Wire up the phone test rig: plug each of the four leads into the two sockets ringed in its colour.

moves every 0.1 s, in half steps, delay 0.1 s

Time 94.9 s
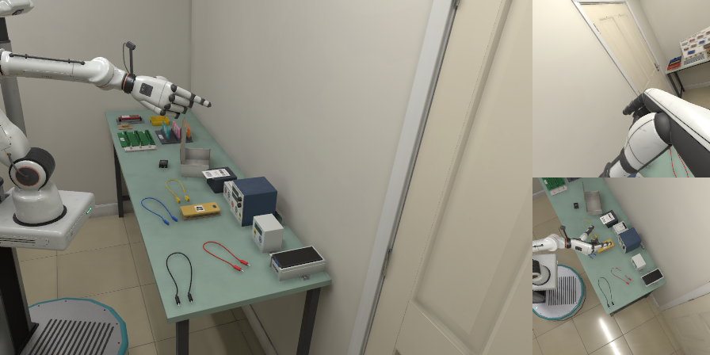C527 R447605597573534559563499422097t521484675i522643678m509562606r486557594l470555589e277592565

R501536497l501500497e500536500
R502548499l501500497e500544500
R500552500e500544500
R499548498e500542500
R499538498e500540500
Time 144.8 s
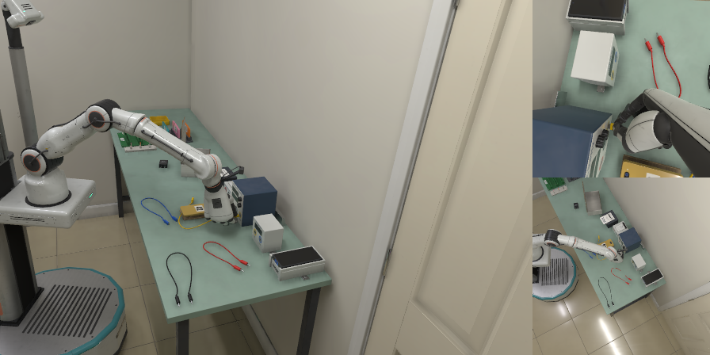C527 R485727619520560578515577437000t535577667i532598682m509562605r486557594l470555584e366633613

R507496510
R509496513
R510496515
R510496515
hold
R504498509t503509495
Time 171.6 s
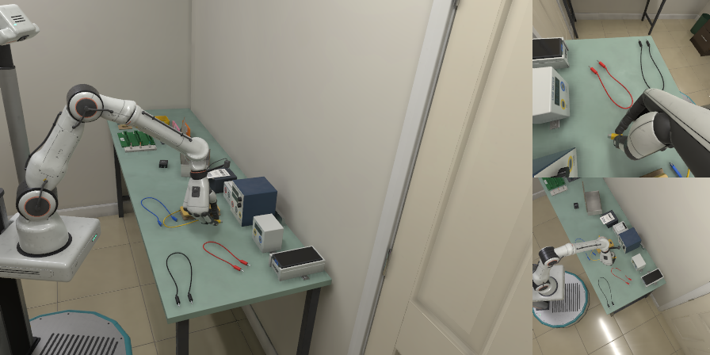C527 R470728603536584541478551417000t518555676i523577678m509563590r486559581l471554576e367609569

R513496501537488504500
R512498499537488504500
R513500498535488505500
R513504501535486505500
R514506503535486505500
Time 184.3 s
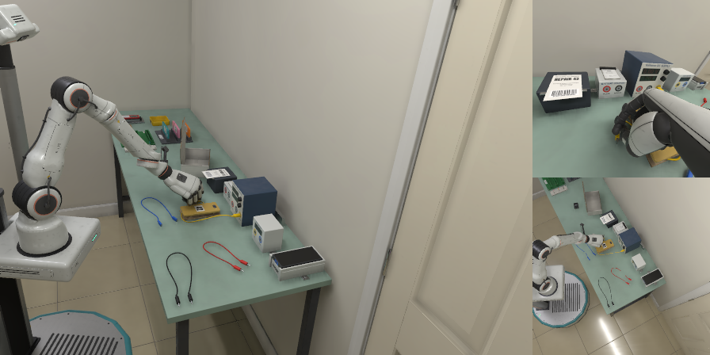C527 R441737657513591540598496478000t517579664i533570670m504561596r485558585l469557577e353607581

Ri497491496m502500496r500501496l501501497
Rt508502500i497491495m502501497r500501497l500501497
Rt508503499i497491495m501501497r500502498
Rt508502500i497493496m501501497
Rt509498501i497496498m501501497r500502499l501501499
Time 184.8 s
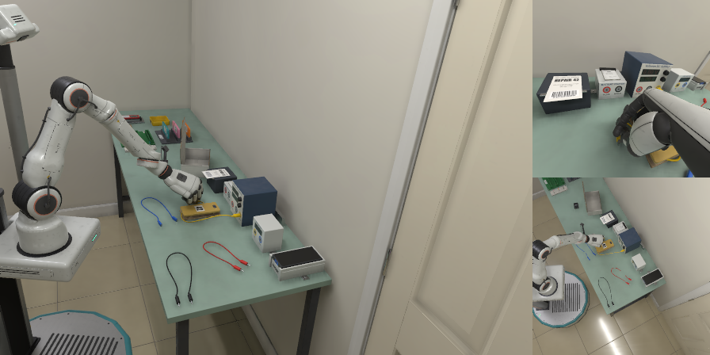C527 R441736657513590540598496478000t515578664i530567669m508562591r486559580l468559573e353607581

Rt509493504i497499501m501502498r500502499
Rt509489506i497505503m501501498
Rt507487507i498508504
R495506496t510483508i498512505m500499502r500499502l501499502
Rt509476510i497519507m500498510r500498506l502496504
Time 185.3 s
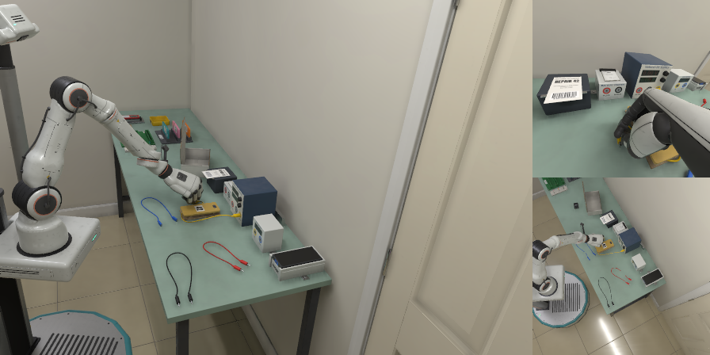C527 R441736657513590541597495478000t511574665i527566670m509564589r486561580l469560572e353607581

R498506497t508470511i497524508m500499510r500496511l501497510
R498506497t508470510i496524508m500499512r500498507l501498506
R497506499l500499504
Rt509484504i496520506m500500503r500500503l500500502
Ri495517504m500500503
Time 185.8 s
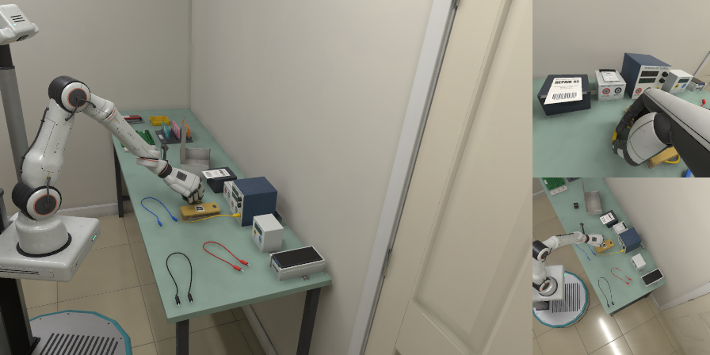C527 R441735657513590541598495478006t519544676i524581675m509562603r486558589l470556581e352606580

R499510498t502499501i495516504r500500503l500500503
Ri497506501r500500503
Rt500501500i500497499l501500502
Ri501494499l501500501
hold
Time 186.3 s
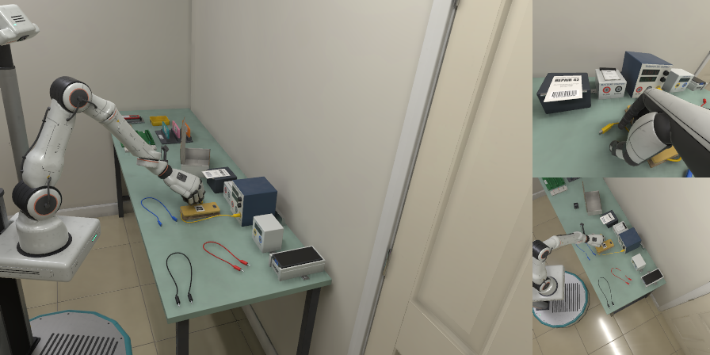C527 R441736657513591540598496478014t522542677i521594679m509562606r486557594l470556584e353607580

hold
R498490497
R495482496
R491470490
R485462481
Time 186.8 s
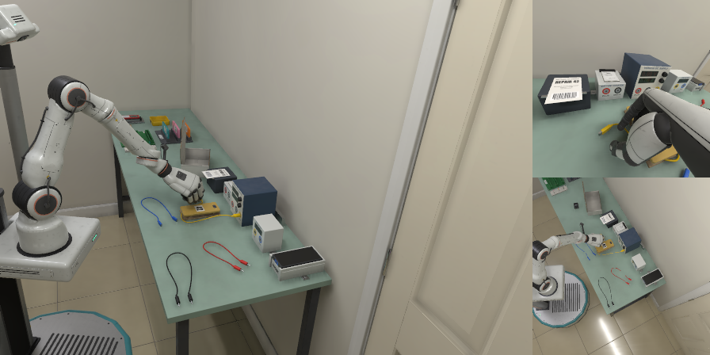C527 R440734657513591540598496478013t522542677i522591679m509562606r486557594l470556585e352606579

R483466478
R484476480
R487484485
R492490488
R496496493
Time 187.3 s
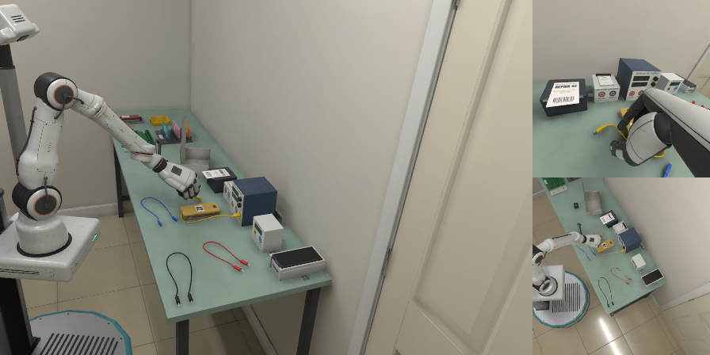C527 R437727652513591540598496478013t522542677i522591679m509562606r486557594l470556585e345602572

hold
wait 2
R500498500500498500500
R503500505500494500500
R508500512500490500500
R512502518501486502500
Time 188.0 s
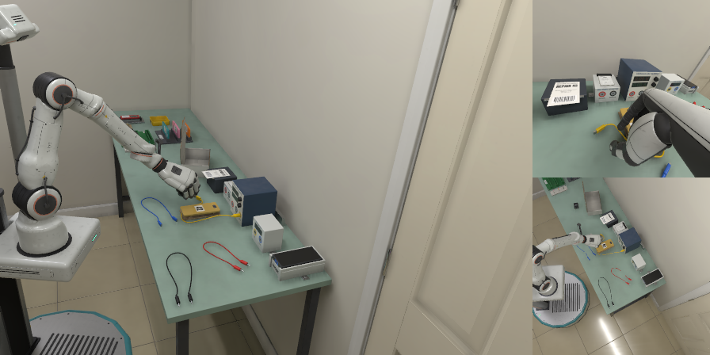C527 R437727652512591540598496480013t522542677i522591679m509562606r486557594l470556585e345602572

R516502523501480502500
R518502527501476502500
R519500528502472503500
R521500527502468503500
R523500523501466502500
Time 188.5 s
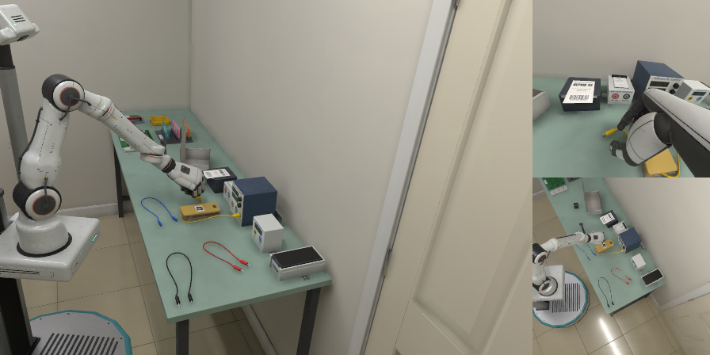C527 R440728659502591542600498500013t522542677i522591679m509562606r486557594l470556585e351604574

R522498522501464502500
R521496517503462501500
R521496510502462499500
R519494504503462498500
R518496498504464499500
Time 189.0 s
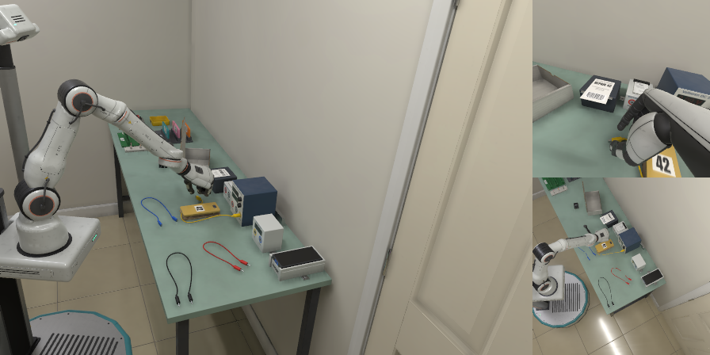C527 R446729664486591539594499535013t522542677i522591679m509562606r486557594l470556585e361608576

R516498492504468499500
R511498488503470498500m499500500
R507498486503474498500
R507498486503480498500
R505500487502484499500i501500499
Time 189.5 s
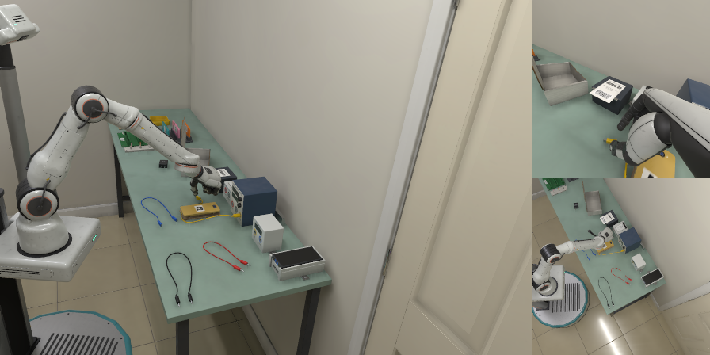C527 R449730662476591535579497561012t522543677i522591679m508562606r486557594l470556585e369612575

R500500490502488499500
R501498494
hold
Rm499500500
hold
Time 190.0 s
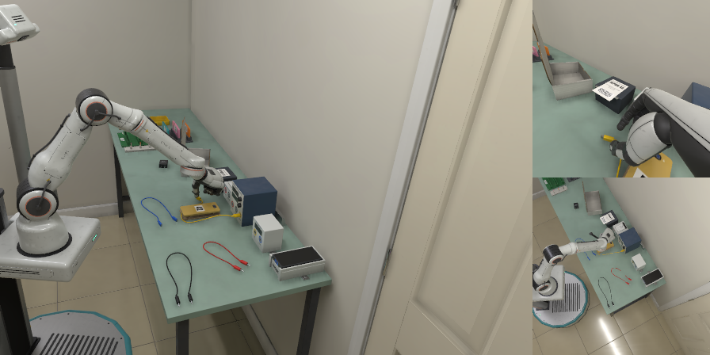C527 R450730660474591534573496568012t522543677i523590677m508562606r486557594l470556585e372614575

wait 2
Rm499500499
R496498498
Ri501500501
Rm498499500
hold
Ri502501500
Ri501501500m499500500
R497498499500502500500m499500500
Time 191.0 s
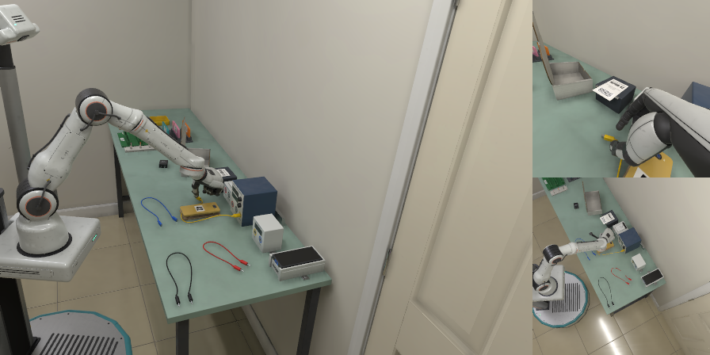C527 R450730660474591534573496568012t522543677i526590678m505562606r486557594l470556585e372613575

R497500499500506500500m499500500
R494504502500512500500m499500500
R493508504500518500500i500501500m498500500
R492510506500522500500
R493510504500522500500i501501500
